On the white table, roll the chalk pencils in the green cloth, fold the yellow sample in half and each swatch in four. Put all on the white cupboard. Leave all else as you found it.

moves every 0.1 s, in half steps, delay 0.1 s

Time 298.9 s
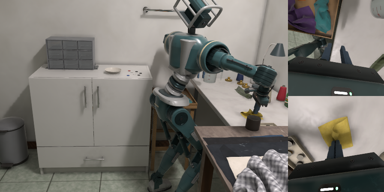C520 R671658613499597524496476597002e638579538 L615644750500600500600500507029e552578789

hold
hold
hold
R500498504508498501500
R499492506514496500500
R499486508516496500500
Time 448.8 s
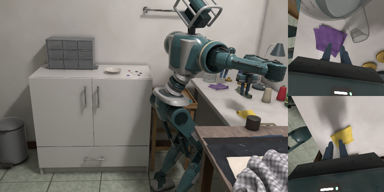C520 R657635630500600500600500507019e658578555 L661646765481598491590521539027e599574776

L480488504506510483500
L490494501503506492500
hold
L502500500500500500500
hold
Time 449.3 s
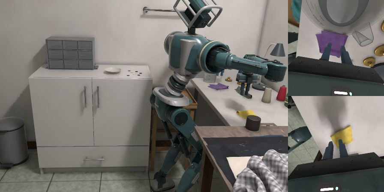C520 R657635630500600500600500507019e658578555 L656642766492600496594509533030e589571782

L500502498
L495514491502498498500
L492530483503496494500
L487546473503496494500
L484556466501496494500
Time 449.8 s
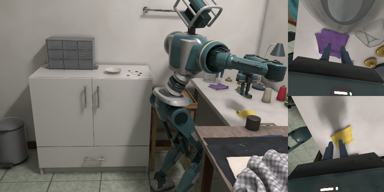C520 R657635630500600500600500507019e658578555 L656647764495600498594505535030e588572782

L486556467501496494500
L489548475503496494500
L492536483
L497528492
L500522496
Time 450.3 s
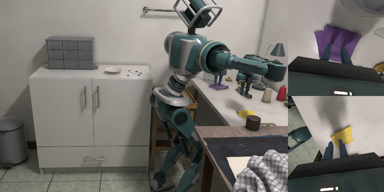C520 R657635630500600500600500507019e658578555 L652660757500600500593500538030e588577783

L498518498
L498512498
L500508500
L500504500
hold
hold
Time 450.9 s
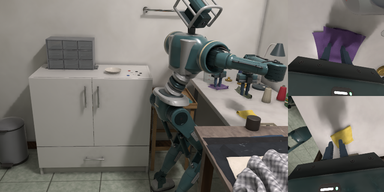C520 R657635630500600500600500507019e658578555 L652663757500600500593500538030e589579782

L501504494
L500504486
L501504478
L501504472
L500504468
L500504468e517494492
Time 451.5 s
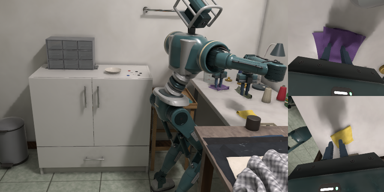C520 R657635630500600500600500507019e658578555 L653663753500600501593500538030e590580781

L501504474e511494495
L502504480
hold
hold
hold
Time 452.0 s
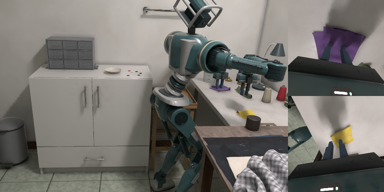C520 R657635630500600500600500507019e658578555 L653663747500600501593500538030e593579780

L496492498500494500500
L494480499500490500500
L496472500500488500500
L494472503500486500500
L486482504500480500500
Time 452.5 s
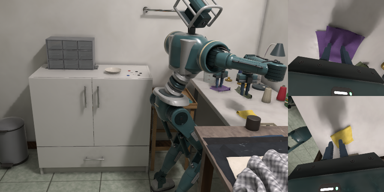C520 R657635630500600500600500507019e658578555 L652660747500600501590500543030e592577781

L480492504498470500500
L473496507498466500500
L465496508500466500497
L459496511500466500497
L457498511500466500500
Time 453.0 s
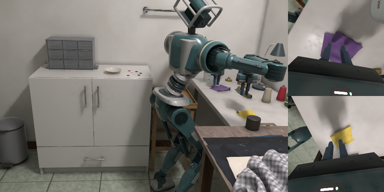C520 R657635630500600500600500507019e658578555 L646657748500600500575500566028e585576784

L461498511500466500500
L465500510500466502500
L475500507500466502500
L482500504500468500500
L492500503500480500500
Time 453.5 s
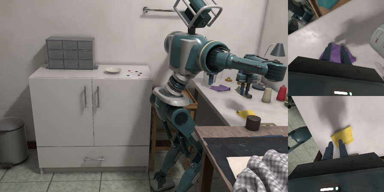C520 R657635630500600500600500507019e658578555 L636656751500600500550500587027e576576787

L498500502
L500500500
hold
L500502500500502500504
L502508502500508500500e504498500
L504516502500516500508e508496499
